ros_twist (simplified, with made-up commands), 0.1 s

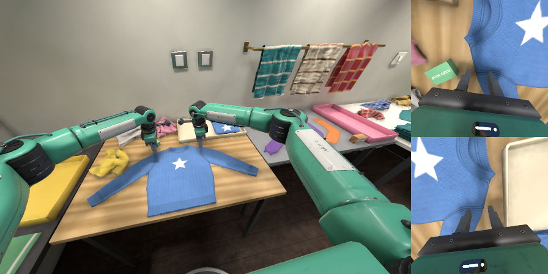R 723 -107 827, 1 -1 -100, 100 0 1, 40. L 725 135 827, 1 0 -100, -100 0 -1, 40. Base. Head -12 38. Camera 141 -18 1340, 76 -16 -62, -21 -98 0

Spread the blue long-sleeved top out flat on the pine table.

right_twist: {linear: {x: 0.005, y: 0.002, z: -0.062}, angular: {x: 0.00, y: 0.00, z: 0.00}}
right_gripper: {position: 0.040}
left_twist: {linear: {x: -0.010, y: 0.009, z: -0.061}, angular: {x: 0.00, y: 0.00, z: 0.00}}
left_gripper: {position: 0.040}
cmd_vel: {linear: {x: 0.000, y: 0.000}, angular: {z: 0.00}}
head: {pan: 0.00, tilt: 0.00}
